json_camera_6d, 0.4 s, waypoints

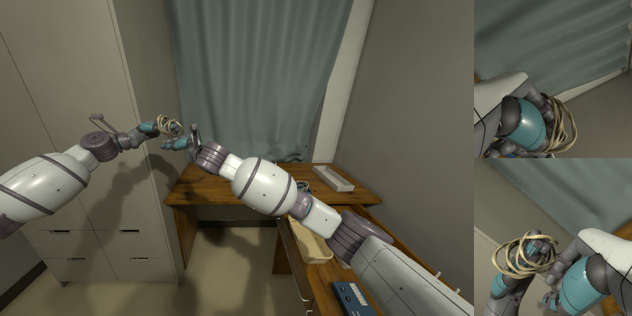R -269 -51 614, -97 6 22, 18 -40 90, 12, tips 22 42 153, 30 74 155, 6 74 154. L -241 -125 610, 99 -10 -14, -9 39 -92, 0, tips 21 -53 153, 30 -65 156, 6 -56 152. Base. Head 0 23. Camera 769, 0 -92 -39
{"right": {"position": [-0.269, -0.051, 0.614], "rotation": [-0.139, -0.916, -0.377, 0.179, -0.398, 0.900], "gripper": 0.012, "thumb": [0.022, 0.042, 0.153], "index": [0.030, 0.074, 0.155], "middle": [0.006, 0.074, 0.154]}, "left": {"position": [-0.241, -0.125, 0.610], "rotation": [-0.142, -0.914, -0.379, -0.088, 0.393, -0.915], "gripper": 0.000, "thumb": [0.021, -0.053, 0.153], "index": [0.030, -0.065, 0.156], "middle": [0.006, -0.056, 0.152]}, "base": [0.000, 0.000, 0.000], "head": [0.002, 0.400]}

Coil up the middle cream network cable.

{"right": {"position": [-0.273, -0.080, 0.672], "rotation": [-0.138, -0.917, -0.375, 0.195, -0.396, 0.897], "gripper": 0.012, "thumb": [0.022, 0.042, 0.153], "index": [0.030, 0.074, 0.155], "middle": [0.006, 0.074, 0.154]}, "left": {"position": [-0.240, -0.125, 0.609], "rotation": [-0.141, -0.914, -0.380, -0.087, 0.394, -0.915], "gripper": 0.000, "thumb": [0.025, -0.081, 0.140], "index": [0.028, -0.040, 0.145], "middle": [0.007, -0.052, 0.149]}, "base": [0.000, 0.000, 0.000], "head": [0.003, 0.398]}
